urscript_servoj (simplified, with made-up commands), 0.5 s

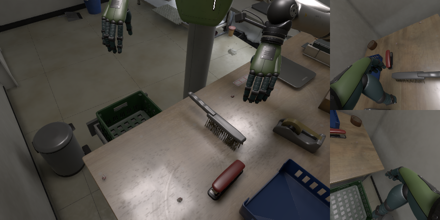R joints 98 48 -81 112 69 -82 58, 548 -158 1154, 0 0 -100, 99 11 0, 96, tips 15 -12 123, 21 106 124, 4 106 125, -13 107 122, -28 104 102. L joints 67 57 -51 110 58 -84 42, 570 282 1094, 0 0 -100, -100 3 0, 82, tips 15 2 124, 21 -95 126, 4 -96 125, -13 -96 122, -28 -97 106. Camera 1133 217 1551, -62 -24 -74, -36 93 0
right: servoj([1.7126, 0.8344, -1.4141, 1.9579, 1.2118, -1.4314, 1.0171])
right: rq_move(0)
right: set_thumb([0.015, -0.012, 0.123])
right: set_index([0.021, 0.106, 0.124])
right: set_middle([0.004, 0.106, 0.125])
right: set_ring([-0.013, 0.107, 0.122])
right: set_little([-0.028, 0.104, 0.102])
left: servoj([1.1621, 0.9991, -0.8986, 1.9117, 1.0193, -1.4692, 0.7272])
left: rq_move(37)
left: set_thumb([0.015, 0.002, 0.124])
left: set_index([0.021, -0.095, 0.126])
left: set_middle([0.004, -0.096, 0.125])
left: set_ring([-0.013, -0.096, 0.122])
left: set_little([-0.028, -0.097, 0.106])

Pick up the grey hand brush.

left: servoj([1.0914, 0.9925, -0.8995, 1.8419, 1.1558, -1.2757, 0.3623])
left: rq_move(89)
left: set_thumb([0.015, -0.011, 0.124])
left: set_index([0.021, -0.086, 0.126])
left: set_middle([0.004, -0.088, 0.125])
left: set_ring([-0.012, -0.085, 0.122])
left: set_little([-0.027, -0.087, 0.110])
